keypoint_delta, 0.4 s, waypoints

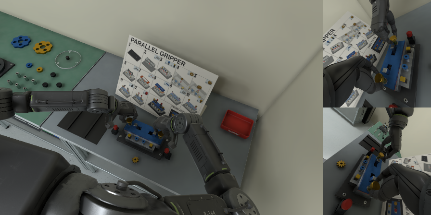R 40 779 376, 2 100 -1, -79 3 61, 11, tips 13 23 104, 13 55 106, 5 37 55, -8 33 51, -17 33 46. L -91 777 435, -2 100 -2, -88 -2 -47, 9, tips 10 -25 104, 14 -57 105, 5 -36 56, -8 -34 50, -18 -33 46. Base. Camera 876, 5 84 54, 100 -6 0

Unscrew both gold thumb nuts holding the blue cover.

R505498499499502518487500490t500499500i500501500m500500500r500500500l500500500 L500498498515501497490500512t500501500i500499500m500500500r500500501l500500501 B500500500
